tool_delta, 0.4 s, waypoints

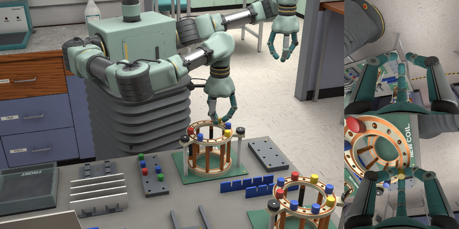R 128 583 1072, 0 100 0, 53 0 85, 17, tips 0 -17 145, 14 7 146, -15 8 145. L 376 461 1294, 0 100 0, 91 0 41, 22, tips 0 19 147, 16 -10 146, -16 -9 147. Base. Camera 730, -2 47 88, 100 3 0

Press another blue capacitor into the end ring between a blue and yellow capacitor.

R518470475500500504506t500498500i503502500m498502501 L500500500500500500501i500500500m501500500 B500500500
